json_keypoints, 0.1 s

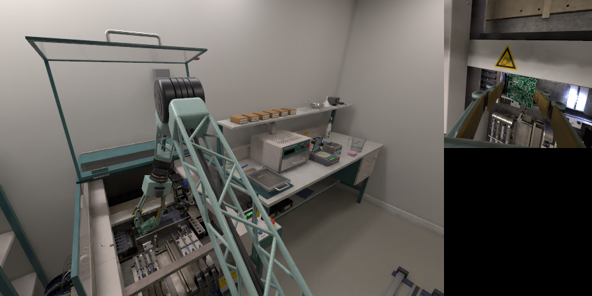R 908 27 95, 1 35 -94, -2 -94 -35, 90. Base. Head -35 22. Camera 56 157 815, 76 -53 -38, -57 -82 0
{"arm": {"points": [907.5, -15.1, 207.7, 909.4, 78.4, 114.5, 907.4, -24.6, 76.0]}, "base": [0.0, 0.0, 0.000], "head": [-0.612, 0.385]}

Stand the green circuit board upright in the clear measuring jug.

{"arm": {"points": [908.2, -14.8, 219.5, 910.0, 81.2, 129.0, 907.9, -20.5, 87.7]}}
